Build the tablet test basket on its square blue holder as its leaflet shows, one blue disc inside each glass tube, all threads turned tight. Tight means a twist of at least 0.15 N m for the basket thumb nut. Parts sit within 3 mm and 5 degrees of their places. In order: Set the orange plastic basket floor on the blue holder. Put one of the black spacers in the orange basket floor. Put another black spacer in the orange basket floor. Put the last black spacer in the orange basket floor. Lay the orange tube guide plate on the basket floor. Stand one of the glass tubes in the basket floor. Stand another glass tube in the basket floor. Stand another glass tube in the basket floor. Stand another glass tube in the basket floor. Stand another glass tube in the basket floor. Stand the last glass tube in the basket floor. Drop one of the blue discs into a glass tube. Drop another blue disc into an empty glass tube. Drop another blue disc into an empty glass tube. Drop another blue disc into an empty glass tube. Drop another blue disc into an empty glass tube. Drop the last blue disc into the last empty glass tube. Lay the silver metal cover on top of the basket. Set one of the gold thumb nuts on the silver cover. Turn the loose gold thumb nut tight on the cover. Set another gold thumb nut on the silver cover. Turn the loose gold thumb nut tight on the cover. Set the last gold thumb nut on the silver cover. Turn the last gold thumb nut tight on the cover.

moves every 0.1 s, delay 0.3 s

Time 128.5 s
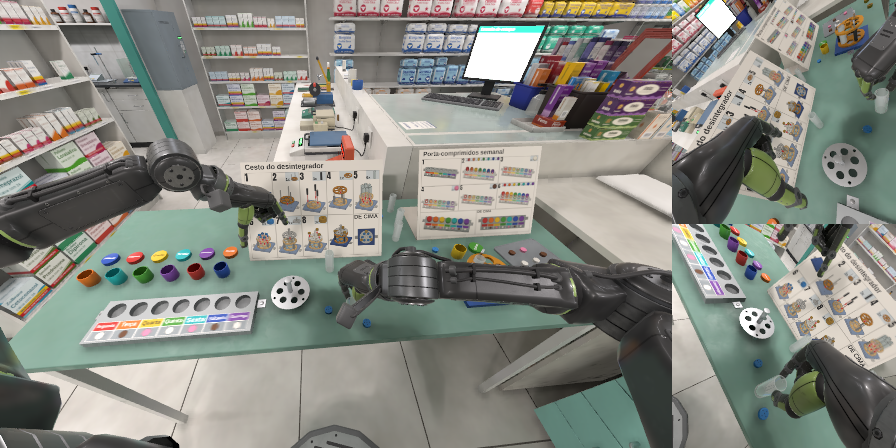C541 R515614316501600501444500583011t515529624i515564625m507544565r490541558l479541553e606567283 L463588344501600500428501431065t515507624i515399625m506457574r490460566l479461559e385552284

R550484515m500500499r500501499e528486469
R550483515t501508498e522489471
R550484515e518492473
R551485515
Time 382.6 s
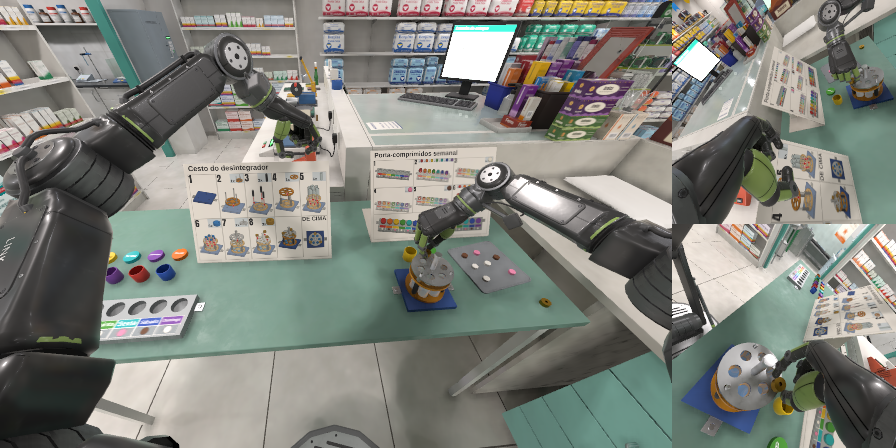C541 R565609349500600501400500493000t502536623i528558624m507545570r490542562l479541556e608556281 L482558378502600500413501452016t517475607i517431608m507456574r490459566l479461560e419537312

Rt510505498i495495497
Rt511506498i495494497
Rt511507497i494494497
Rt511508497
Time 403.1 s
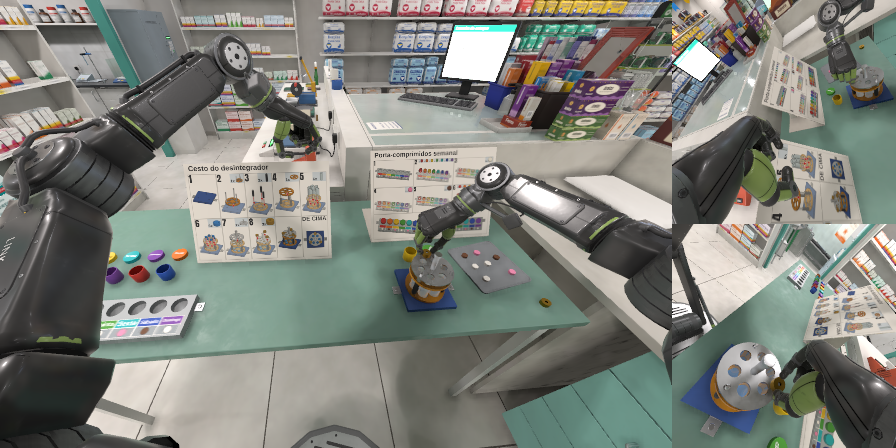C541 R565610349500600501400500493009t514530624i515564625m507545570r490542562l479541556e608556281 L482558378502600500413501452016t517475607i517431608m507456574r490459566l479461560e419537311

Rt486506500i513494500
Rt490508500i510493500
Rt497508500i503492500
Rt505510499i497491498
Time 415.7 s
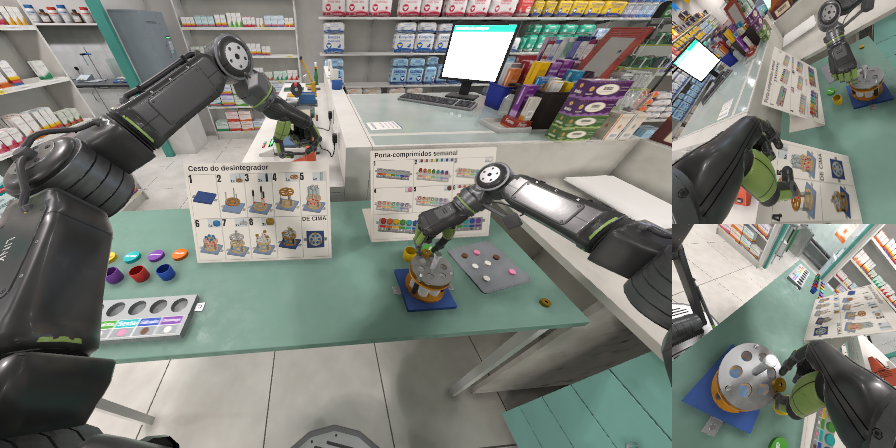C541 R565610349500600501400500493015t513526624i517569626m507544573r490541564l479539558e608556282 L482558378502600500413501452016t517475607i517431608m507456574r490459566l479461560e419537312

hold
hold
hold
Rt500499501i500502501
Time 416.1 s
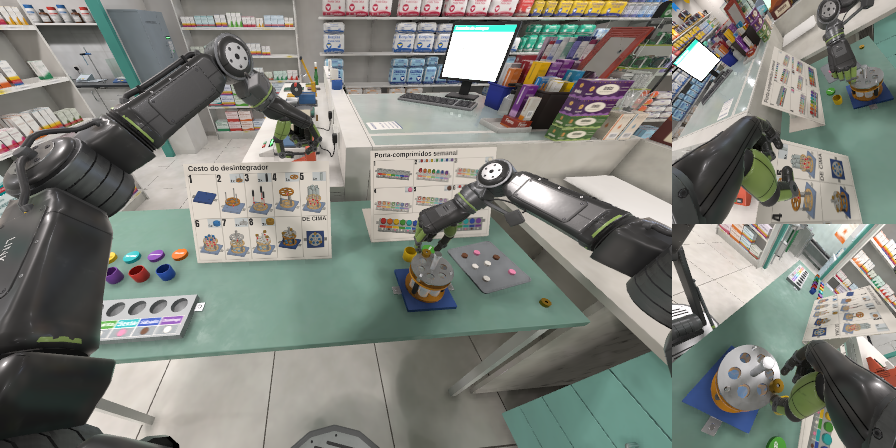C541 R565608349500600501400500493020t515522624i515571625m506543574r490540566l478539559e608555281 L482558378502600500413501452016t517475607i517431608m507456574r490459566l479461560e419537312

Rt500492502i499511502
Rt500480501i499522501
Rt500472499i500526499
Rt501474497i501523496
hold
Rt500493498
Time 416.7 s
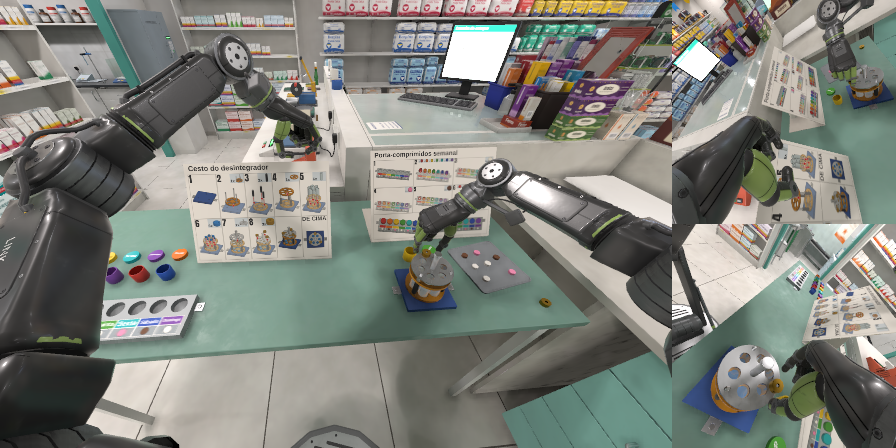C541 R565607349500600501400500493034t515514626i514583627m506543574r490540566l478539559e608555282 L482558378502600500413501452016t517475607i517431608m507456574r490459566l479461560e419537312

hold
hold
hold
hold
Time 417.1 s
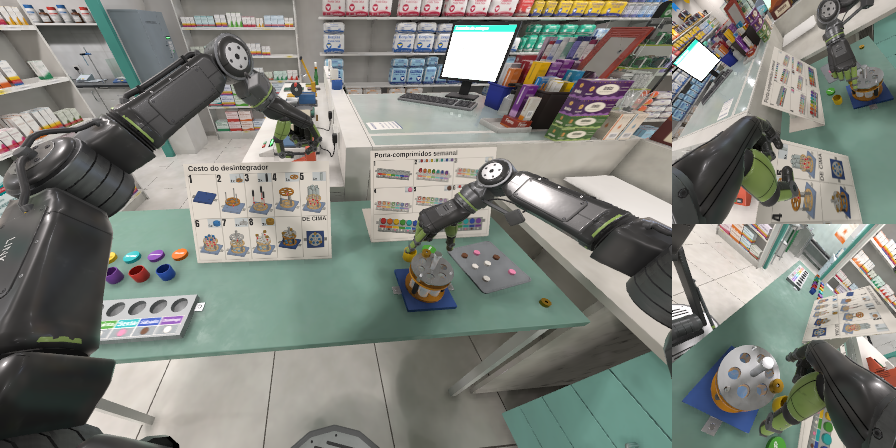C541 R565608349500600501400500493069t515489623i515601625m506543574r490540566l478539559e608555282 L482558378502600500413501452016t517475607i517431608m507456574r490459566l479461560e419537312

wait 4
R499499499500497500500t500514501i500491500
R499499499500494500500t500517499i500489500
R499500499500493500500t500515497
R499501499500494500500t500511492i500490489
R500502499500494500500t500512484i500488482
R500502499501493500500t501511486i501489484
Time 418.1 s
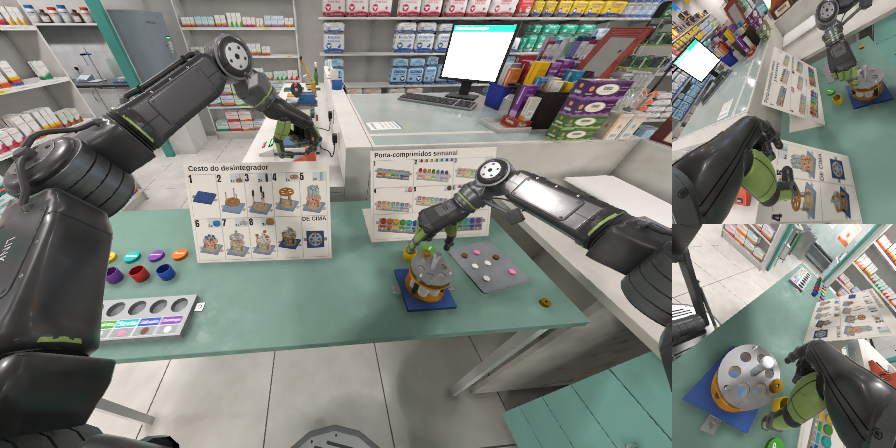C541 R565608349500600501401500489054t515499624i515593626m506543574r490540566l478539559e607555283 L482558378502600500413501452016t517475607i517431608m507456574r490459566l479461560e419537312

R499504499501493500500t501511491i501491492
R500505499500493500500t501510497i501490498
R500506499500493500500t500502499i500497499
R499507499500494500500t500501500i500496500
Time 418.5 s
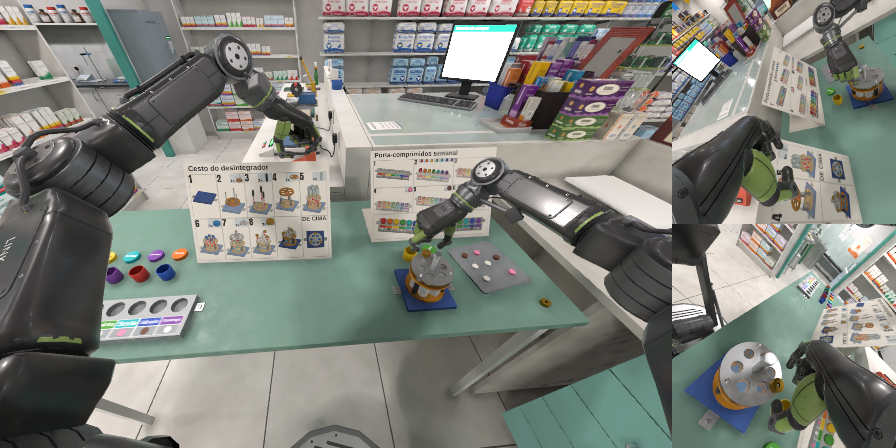C541 R565609349500600501402500479031t516515609i516578609m506543574r490540566l478539559e604556285 L482558378502600500413501452016t517475607i517431608m507456574r490459566l479461560e419537312

R499507498500494500500i500498500
R500505498500493500500t500502500
R500504499500493500500t500501500
R500503499500494500500t500502499i500497499m500500499r500500499
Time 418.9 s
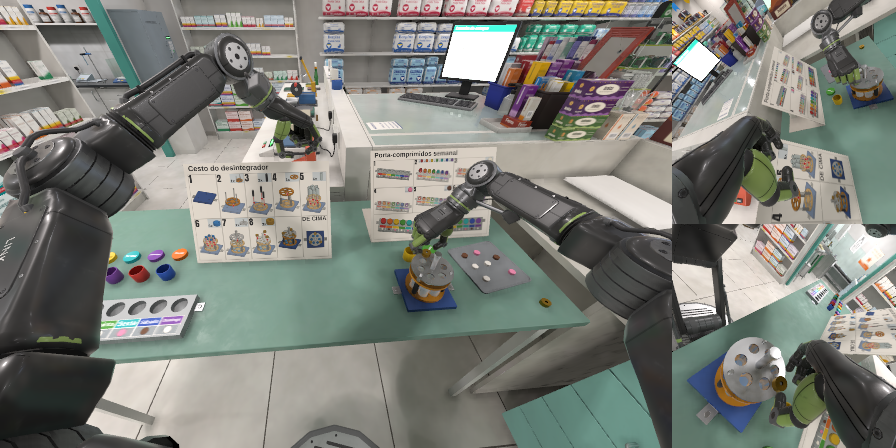C541 R565612349500600501405500470021t517522606i517571607m506543574r490540566l478539559e601558287 L482558378502600500413501452016t517475607i517431608m507456574r490459566l479461560e419537312

Rt500502500i500499500m501500500r500500501
Rt500502499i500498499r500501500
Rt501501500i500501500m500500501r500500501
Rt501504500i501496500
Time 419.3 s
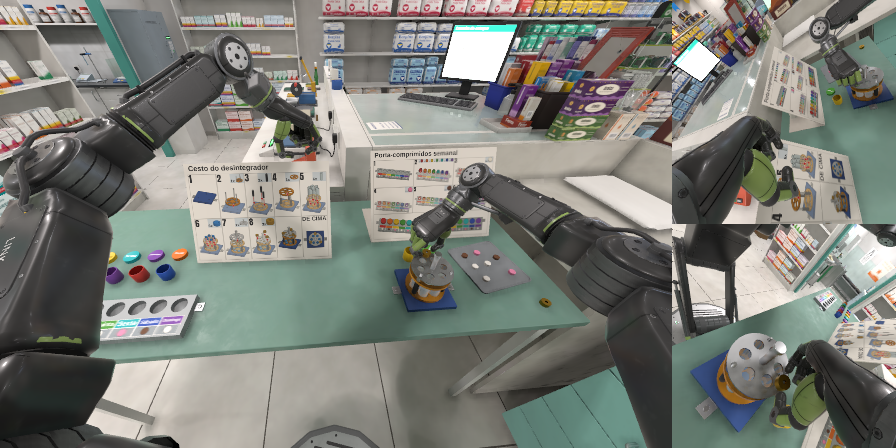C541 R565614349499600501408500461018t517523607i517569607m506543574r490540566l478539559e597560289 L482558378502600500413501452016t517475607i517431608m507456574r490459566l479461560e419537312

hold
R500499498500499500500t500504500
Rt500503500i500496500
Rt500499500i499500500
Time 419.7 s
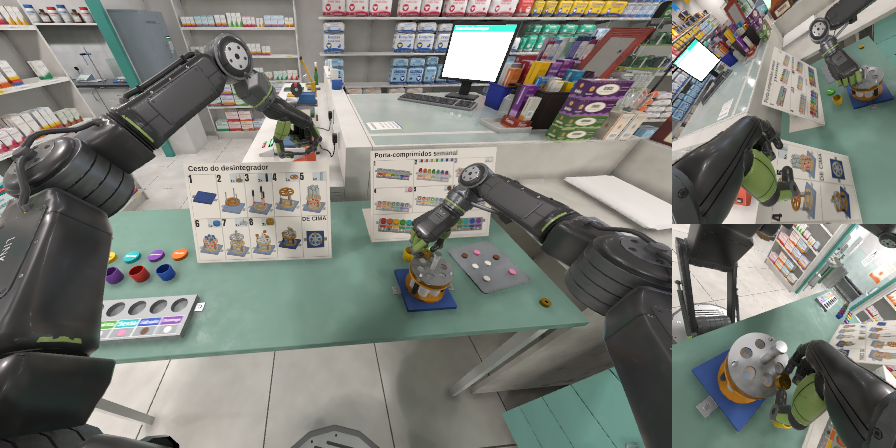C541 R565614349500600501408500460013t517527606i518566607m506543574r490540566l478539559e596560289 L482558378502600500413501452016t517475607i517431608m507456574r490459566l479461560e419537312

Rt500500499i500498499m500500499r500500499
Rt500503498i501496498m500500497r500500497l501501498
Rt500505498i501495498
Rm500500497r500500497l501501497
Rt501506498i501494498m500500497r500500497
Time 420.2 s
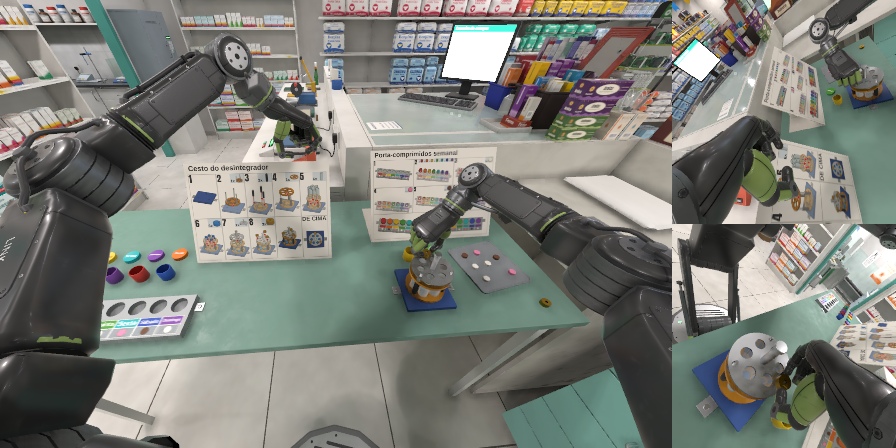C541 R565614349500600501409500459011t517528606i518564607m506543574r490540566l478539559e596560289 L482558378502600500413501452016t517475607i517431608m507456574r490459566l479461560e419537312

Rm500500497r500500497l500500498
Rt500504498m500500497r500500497l500500498
Rt500502499i500496499m500500497r500500497l500500498
Rt500504498i501494498m500500497r500501498l500501498
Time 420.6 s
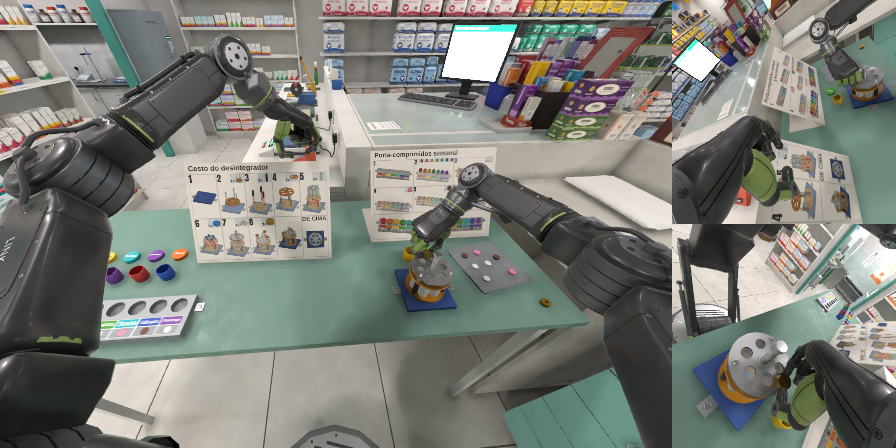C541 R565614349500600501409500459009t518530606i518563607m506543570r490540562l479540556e596560289 L482558378502600500413501452016t517475607i517431608m507456574r490459566l479461560e419537311

Rt500507497i501491496m500501498r500501498
Rt501508497m500501498l500501498
Rm500501498r500501498
R500499498500503500500i502491496e500497500
